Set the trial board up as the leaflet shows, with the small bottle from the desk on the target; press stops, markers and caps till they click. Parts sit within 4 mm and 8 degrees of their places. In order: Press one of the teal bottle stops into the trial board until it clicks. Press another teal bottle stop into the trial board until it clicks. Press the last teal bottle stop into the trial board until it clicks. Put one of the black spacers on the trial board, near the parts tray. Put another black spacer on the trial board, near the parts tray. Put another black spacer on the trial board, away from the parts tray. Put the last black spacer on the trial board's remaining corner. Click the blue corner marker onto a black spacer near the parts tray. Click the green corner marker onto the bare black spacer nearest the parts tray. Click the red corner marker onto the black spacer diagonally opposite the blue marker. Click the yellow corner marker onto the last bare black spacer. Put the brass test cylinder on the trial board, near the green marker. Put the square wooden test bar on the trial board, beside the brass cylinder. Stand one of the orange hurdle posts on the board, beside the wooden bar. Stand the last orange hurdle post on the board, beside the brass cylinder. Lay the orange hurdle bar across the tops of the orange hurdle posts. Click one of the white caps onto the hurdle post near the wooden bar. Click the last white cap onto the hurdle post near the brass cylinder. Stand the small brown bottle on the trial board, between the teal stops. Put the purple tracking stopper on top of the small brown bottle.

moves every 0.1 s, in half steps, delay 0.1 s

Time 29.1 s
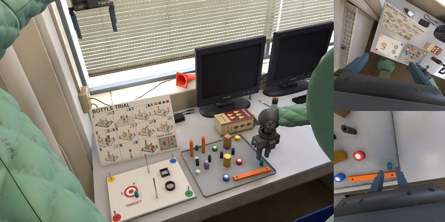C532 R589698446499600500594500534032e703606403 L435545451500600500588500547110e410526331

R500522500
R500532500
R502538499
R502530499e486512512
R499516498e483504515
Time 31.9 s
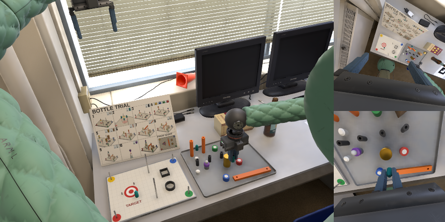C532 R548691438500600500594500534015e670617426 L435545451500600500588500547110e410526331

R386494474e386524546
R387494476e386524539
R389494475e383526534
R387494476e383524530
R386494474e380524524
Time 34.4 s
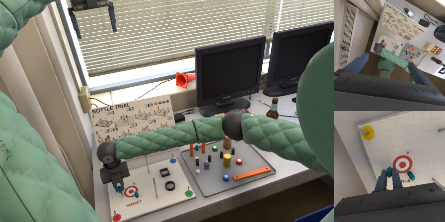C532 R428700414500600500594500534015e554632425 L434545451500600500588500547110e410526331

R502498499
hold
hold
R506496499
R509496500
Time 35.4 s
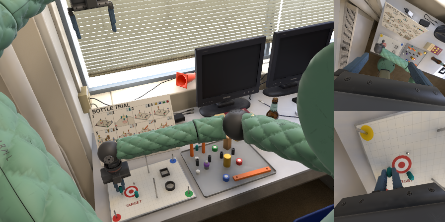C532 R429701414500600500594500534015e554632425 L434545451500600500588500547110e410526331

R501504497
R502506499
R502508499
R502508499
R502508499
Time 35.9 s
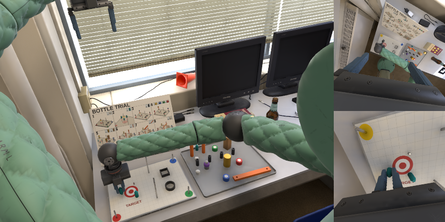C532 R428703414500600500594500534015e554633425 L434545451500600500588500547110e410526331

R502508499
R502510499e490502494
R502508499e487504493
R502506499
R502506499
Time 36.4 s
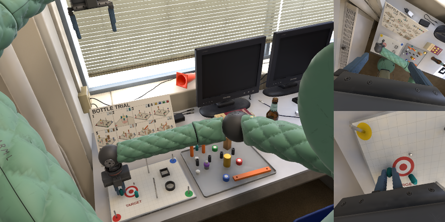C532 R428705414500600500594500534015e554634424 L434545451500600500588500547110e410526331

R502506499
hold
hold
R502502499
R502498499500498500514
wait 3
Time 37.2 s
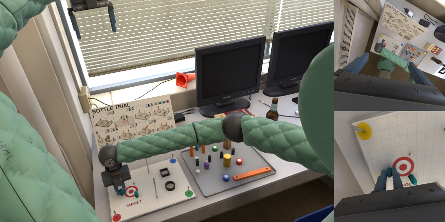C532 R428705414500600500594500534027e554634424 L434545451500600500588500547110e410526331

R504492498
R504478498
R504462498
R506442499
R514430502
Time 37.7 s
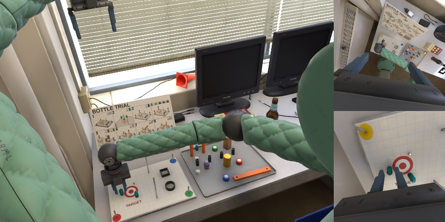C532 R428702414500600500594500534029e554633425 L434545451500600500588500547110e410526331

R532440506e520476517
R554464513e540484522
R580482520
R598484525
R607484531
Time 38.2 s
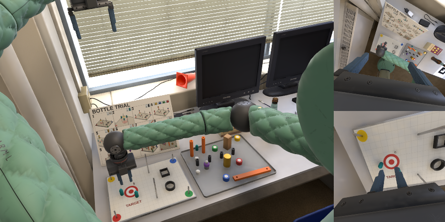C532 R441690418500600501594500534029e570627433 L434545451500600500588500547110e410526331

R606484534e593496525
R604484537e591490521
R604482542e594490518
R598484547e589492513
R598484554500500500503e590492511
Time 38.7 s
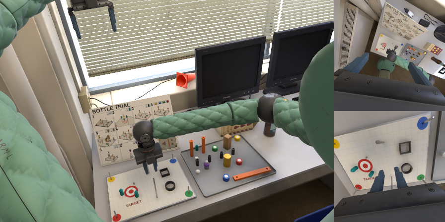C532 R468686427499600501594500534029e597624439 L434545451500600500588500547110e410526331

R592482559e584488507
R588482563e578488504
R582482571e570488501
R580484574e564488499
R574484581e557486498
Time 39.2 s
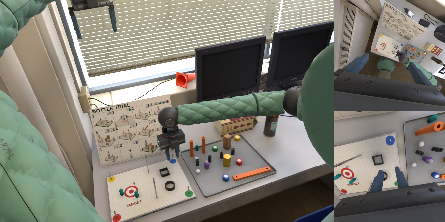C532 R489683442499600500594501535032e616621440 L434545451500600500588500547110e410526331

R572484585e548486498
R565482586e541488497
R561482590e530488498
R555484587e521490498
R549486580e511494499
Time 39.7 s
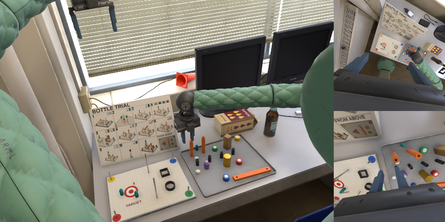C532 R507679465499600500594501535032e632616439 L435545451500600500588500547110e410526331

R539496565e506496499
R528512546e496506500
R514544524
R507572510
R501578502
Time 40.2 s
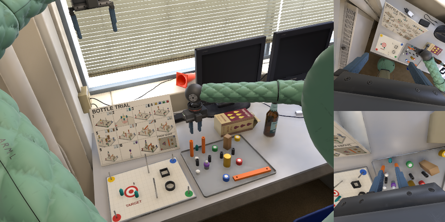C532 R516682481499600500594501534032e636615439 L435545451500600500588500547110e410526331

R499566498
R499542498
R501524497
hold
hold
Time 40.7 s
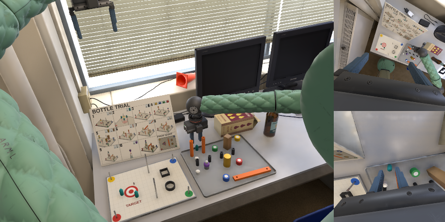C532 R517698482499600500594500534032e635622437 L435545451500600500588500547110e410526331

hold
hold
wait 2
R498496496
R496496496
R496496496
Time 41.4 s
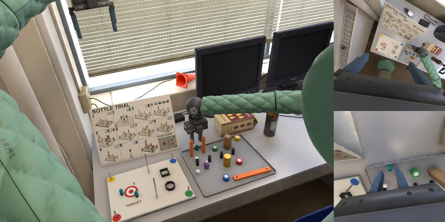C532 R517698481499600500594500534032e635622437 L435545451500600500588500547110e410526331

hold
hold
R501506497e481504503
R501518497
R501528497
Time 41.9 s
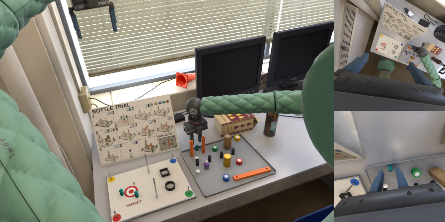C532 R516700481499600500594500534032e634622437 L435545451500600500588500547110e410526331

R501532497
R501526497
R499516498
R499504498
hold
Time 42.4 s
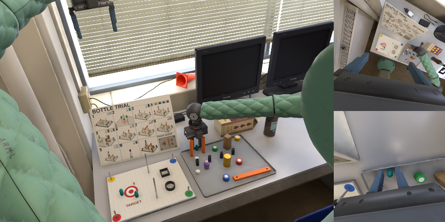C532 R517706481499600500594500534032e634625437 L435545451500600500588500547110e410526331

R501496497500500500475
hold
R499496498
hold
hold
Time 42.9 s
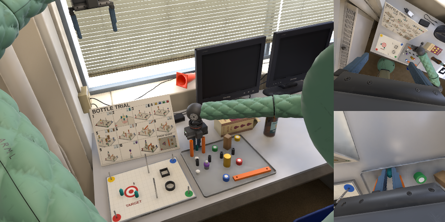C532 R517706481499600500594500534015e634626437 L435545451500600500588500547110e410526331

hold
R498480496
R501462497
R501434497
R501412497e492466511
R497394495
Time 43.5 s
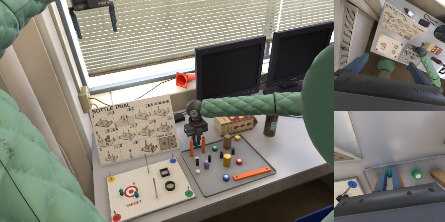C532 R517700481499600500594500534014e635623437 L435545451500600500588500547110e410526331

R495392489
R484400468
R471418447499498498500
R456448426499496498500e462488510
R445478413500494500500e455498509
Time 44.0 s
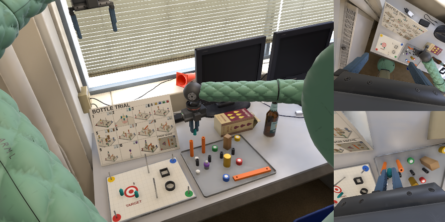C532 R514675475499600501594500535014e636613439 L435545451500600500588500547110e410526331

R441504409500494500500
R439516410500494500500
R434522412500492500500
R427524418500492500500
R422522425500492500500e416524502
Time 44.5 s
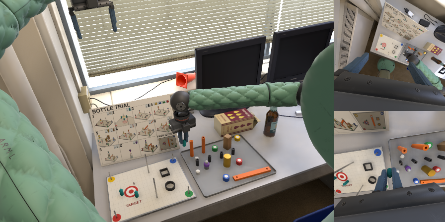C532 R498675453500600501592500540014e625615441 L435545451500600500588500547110e410526331

R416522430500492500500e406522500
R410520440500492500500e400522497
R407522448500494500500e398524493
R402522457500494500500e392520489
R399522463501492502500
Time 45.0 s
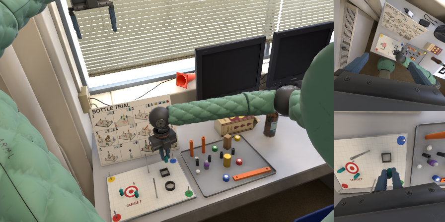C532 R476682437500600500589500546014e602620440 L434545451500600500588500547110e410526331

R395520470501492502500
R397522473501494502500
R401524480501496502500
R407530484501496502500e396518467
R434540488501496502500e420518471
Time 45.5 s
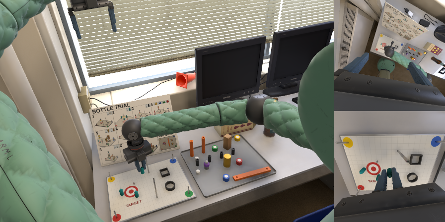C532 R449689430500600500586500551014e575625435 L434545451500600500588500547110e410526331

R461546493
R487538500
R498522501
R503508501500500500500
hold
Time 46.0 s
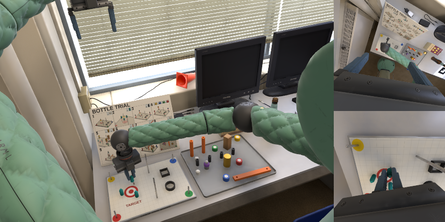C532 R439699428500600500585500553014e565628431 L434545451500600500588500547110e410525331

hold
hold
hold
hold
R506496499
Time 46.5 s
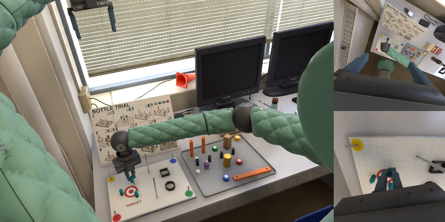C532 R438699428500600500585500553014e565629431 L434545451500600500588500547110e410525331

R507496501
hold
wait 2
R504498498
R504502498
R504506498
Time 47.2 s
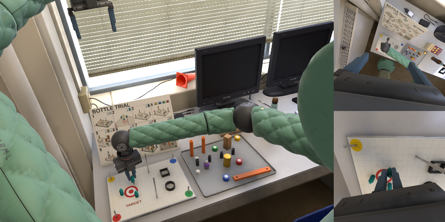C532 R439699428500600500585500553014e565629431 L434545451500600500588500547110e410525331

R504508498
R504508498
R502508499
R502508499
R502506499
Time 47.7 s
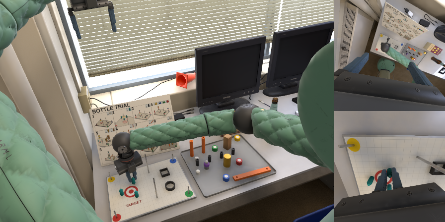C532 R439702428500600500585500553014e565631430 L434545451500600500588500547110e410525331

R502508499
R502508499
R502508499
hold
hold
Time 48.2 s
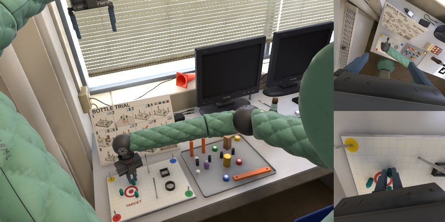C532 R439704428500600500585500553014e565631430 L434545451500600500588500547110e410525331

R502502499
R502498499501500502515
hold
R502496499
hold
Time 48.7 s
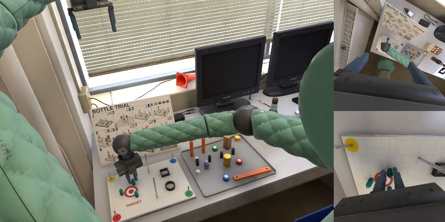C532 R439704428500600500585500553029e565631430 L434545451500600500588500547110e410526331

R504492498500500500500
R504480498
R506464499
R516444496e507478510
R534434492500502500500e524472517
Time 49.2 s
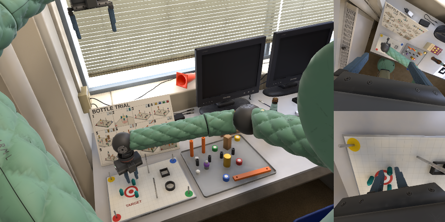C532 R440701428500600501585500553029e566630430 L434545451500600500588500547110e410525331

R564440486500504500500e551482521
R589458482500506500500e576494522
R604476484500506500500e589502520
R610488487500506500500e593506516
R609498495497508499500e593508512
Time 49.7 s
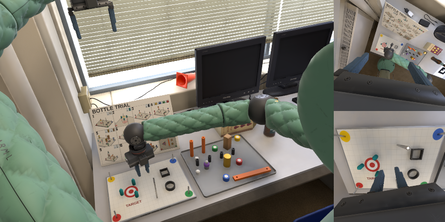C532 R457688425499600501587500550029e583625437 L434545451500600500588500547110e410526331

R611500503497508499500e598506509
R608500515499510498500e597504505
R606500528499510498503e595500502
R601500541499510498500e593498498
R597502550500508500500e589496495
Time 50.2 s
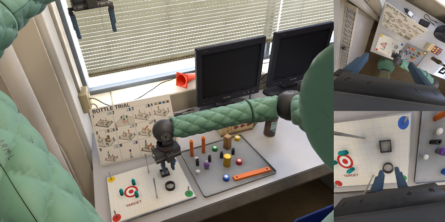C532 R484688427499600501590500543029e610624439 L434545451500600500588500547110e410526331

R590500560500508500500e580494494
R583500568500508500500e572492493
R576506571500506500500e563494491
R568514569500506500500e551498490
R552526555
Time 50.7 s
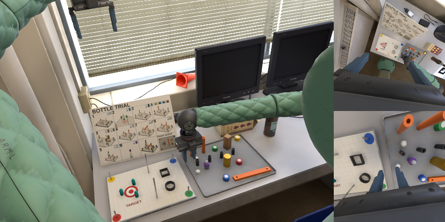C532 R507690444499600501593501536032e634621438 L435545451500600500588500547110e410526331

R534534537
R516532514501502497500
R504520504
hold
R499500498
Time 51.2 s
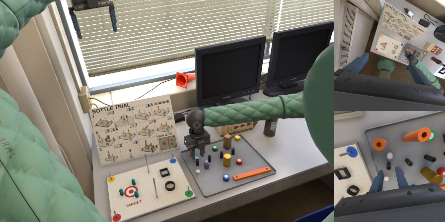C532 R516697453500600500594500534032e640623436 L435545451500600500588500547110e410526331

hold
hold
hold
hold
R498496496
R496496496
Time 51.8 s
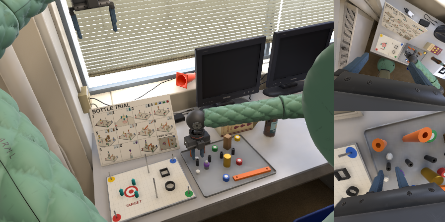C532 R516698453500600501594500534032e640623436 L435545451500600500588500547110e410526331

R496496496
hold
hold
R499508498
R500522500
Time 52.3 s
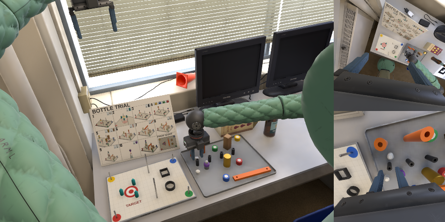C532 R515698453500600501594500534032e639623436 L435545451500600500588500547110e410526331

R500534500
R500538500
R499532498
R499520498
hold
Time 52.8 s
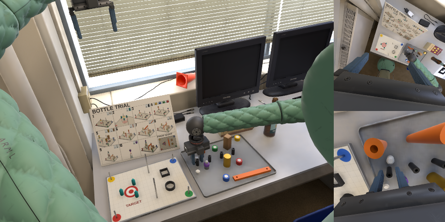C532 R515707453500600500594500534032e638627435 L435545451500600500588500547110e410526331

hold
R498496496501500502474
hold
R501498497500500500500
hold
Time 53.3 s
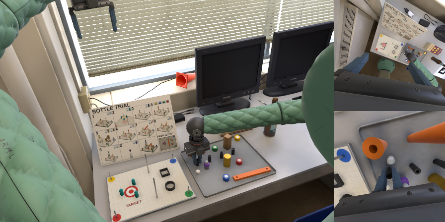C532 R515707453499600501594500534015e639628435 L435545451500600500588500547110e410526331

hold
R499496498
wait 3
R498480496e489492505
R496458497
R489428501
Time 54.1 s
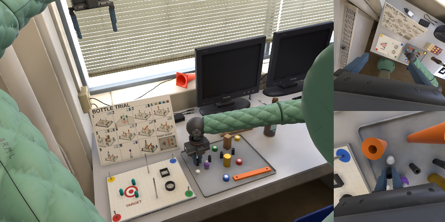C532 R515705453500600501594500534015e639626435 L435545451500600500588500547110e410526331

R475412504
R446418509
R417434517e408482522
R397456522e389488520
R394474524e384498514
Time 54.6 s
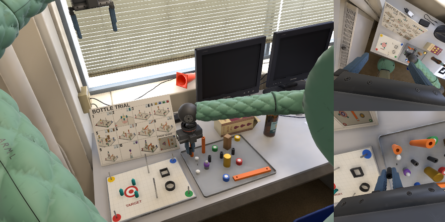C532 R502687456500600500594500534015e624619440 L435545451500600500588500547110e410526331

R413504519e402512505
R437522513
R469528505
R489520501
R502508499
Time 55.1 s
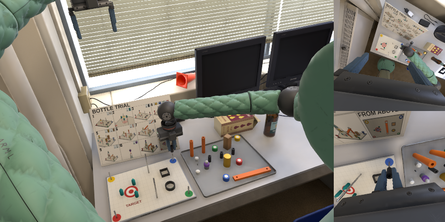C532 R485689460500600500594500534015e610621440 L434545451500600500588500547110e410526331

hold
R501498497
R499498498
hold
hold
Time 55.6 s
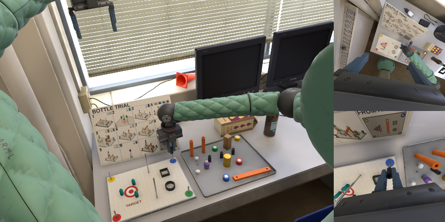C532 R485691460500600501594500534015e610622440 L434545451500600500588500547110e410526331

R502496499
hold
hold
hold
R502498499
R504502498
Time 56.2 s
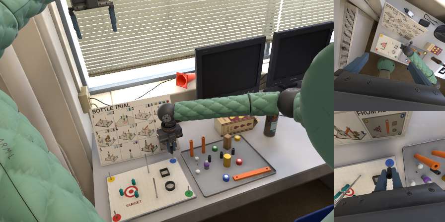C532 R485691460500600501594500534015e610622440 L434545451500600500588500547110e410526331

R504506498
R501508497
R501508497
R501508497
R501508497
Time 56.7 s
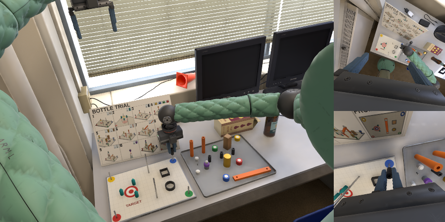C532 R485693460500600501594500534015e610623440 L434545451500600500588500547110e410526331

R499508498
R499508498
R501508497
R501510497
R501508497
